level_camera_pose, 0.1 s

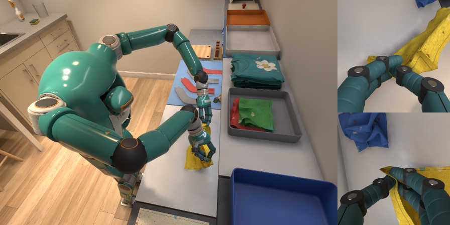R 116 730 435, 34 91 -25, -90 39 20, 0, tips 0 -4 146, 12 3 146, -12 3 148. L 140 748 645, 8 78 -62, -67 -42 -61, 0, tips 0 1 145, 12 3 145, -12 -7 148. Base. Camera 877, -5 71 70, 100 7 0
R529682359534591475410539520000t500500500i500500500m500500500 L535687411508578438433458439000t500500500i500500500m500500500 B500500500

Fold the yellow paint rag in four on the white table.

R533686358537589474411542519000t500529480i500476486m500474484 L538691411509578437434458438000t500473480i500519488m500526485
